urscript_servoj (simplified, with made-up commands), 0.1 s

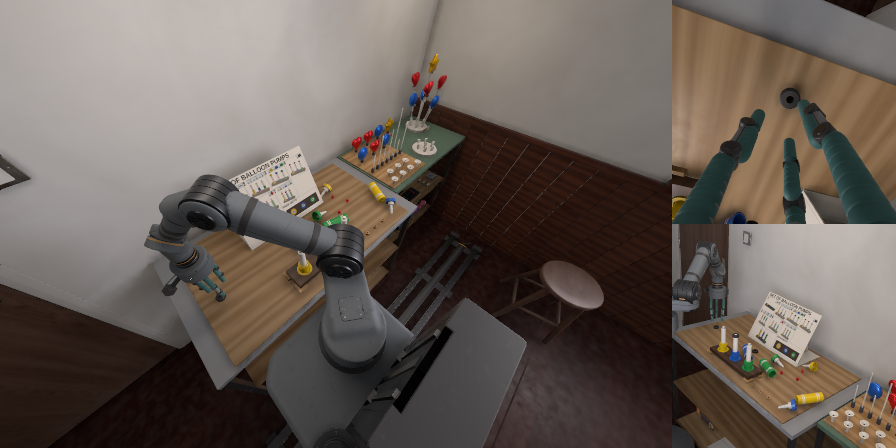R joints 36 -75 56 81 -13 51 55, 524 188 86, -2 -1 -100, 49 87 -2, 50. Torso joints 808. Base. Camera -6 116 846, 45 -44 -78, -70 -71 0
servoj([0.6197, -1.3106, 0.9724, 1.4184, -0.2317, 0.8952, 0.9672])
rq_move(155)
set_torso([0.808])
set_base([0.000, 0.000, 0.0000])

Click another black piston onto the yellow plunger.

servoj([0.5903, -1.2967, 0.9978, 1.3884, -0.2288, 0.8869, 0.9839])
